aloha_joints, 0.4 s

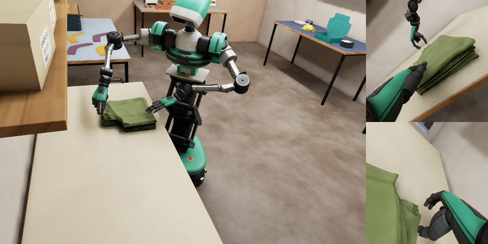R joints 84 59 -95 87 -112 40 -162, 600 -308 898, 4 -10 -99, 95 30 1, 51, tips 15 14 124, 24 80 126, 6 80 126, -10 40 66, -21 39 60. L joints 59 47 -85 119 30 -39 38, 416 -7 863, 15 -17 -97, -63 75 -22, 28, tips 55 -104 74, 26 -141 101, 5 -153 102, -18 -144 97, -40 -122 85. Torso joints 290. Base. Camera 1709 512 1748, -80 -23 -56, -34 94 9
[1.024, 0.822, -1.485, 2.079, 0.515, -0.686, 0.661, 0.29, 0.055, -0.104, 0.074, 0.026, -0.141, 0.101, 0.005, -0.153, 0.102, -0.018, -0.144, 0.097, -0.040, -0.122, 0.085, 1.468, 1.037, -1.661, 1.510, -1.953, 0.706, -2.821, 0.53, 0.015, 0.014, 0.124, 0.024, 0.080, 0.126, 0.006, 0.080, 0.126, -0.010, 0.040, 0.066, -0.021, 0.039, 0.060, 0.290, 0.000, 0.000, 0.000]

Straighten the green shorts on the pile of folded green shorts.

[0.962, 0.767, -1.487, 2.169, 0.405, -0.770, 0.705, 0.29, 0.055, -0.104, 0.074, 0.027, -0.143, 0.097, 0.005, -0.153, 0.102, -0.018, -0.144, 0.097, -0.040, -0.123, 0.085, 1.489, 1.047, -1.649, 1.522, -1.942, 0.737, -2.822, 0.58, 0.015, 0.012, 0.124, 0.024, 0.082, 0.126, 0.007, 0.081, 0.126, -0.010, 0.041, 0.066, -0.021, 0.039, 0.059, 0.290, 0.000, 0.000, 0.000]
